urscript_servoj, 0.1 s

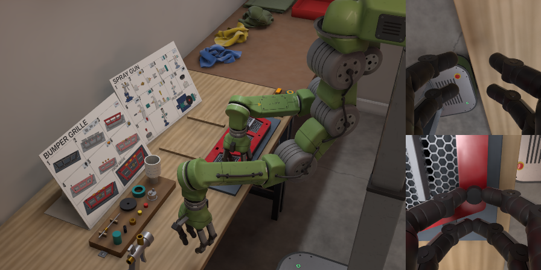R joints -39 -8 38 65 142 115 0, 392 52 63, 1 0 -100, -100 -1 -1, 12, tips 18 -13 146, 18 15 145, -18 4 146, -18 -7 146. L joints 47 -9 37 77 131 133 -111, 346 481 117, 0 0 -100, 96 -27 0, 29, tips 18 23 146, 18 -23 146, -18 -23 146, -18 23 146. Torso joints 837. Base. Camera -100 1379 1209, 35 -74 -58, -91 -42 0
servoj([-0.6776, -0.1456, 0.6610, 1.1280, 2.4730, 2.0040, 0.0073]) # right
rq_move(230) # right
set_thumb([0.018, -0.013, 0.146]) # right
set_index([0.018, 0.015, 0.145]) # right
set_middle([-0.018, 0.004, 0.146]) # right
set_ring([-0.018, -0.007, 0.146]) # right
servoj([0.8175, -0.1578, 0.6404, 1.3487, 2.2922, 2.3131, -1.9368]) # left
rq_move(195) # left
set_thumb([0.018, 0.023, 0.146]) # left
set_index([0.018, -0.023, 0.146]) # left
set_middle([-0.018, -0.023, 0.146]) # left
set_ring([-0.018, 0.023, 0.146]) # left
set_torso([0.837])
set_base([0.000, 0.000, 0.0000])

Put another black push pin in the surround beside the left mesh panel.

servoj([-0.6760, -0.1444, 0.6551, 1.1260, 2.4800, 1.9958, 0.0098]) # right
rq_move(255) # right
set_thumb([0.018, -0.010, 0.145]) # right
set_index([0.018, 0.011, 0.144]) # right
set_middle([-0.018, 0.000, 0.144]) # right
set_ring([-0.018, -0.003, 0.144]) # right
servoj([0.8170, -0.1568, 0.6406, 1.3476, 2.2915, 2.3139, -1.9370]) # left
set_index([0.018, -0.024, 0.146]) # left
set_middle([-0.018, -0.024, 0.147]) # left
set_ring([-0.018, 0.024, 0.147]) # left
set_base([0.000, 0.000, 0.0002])
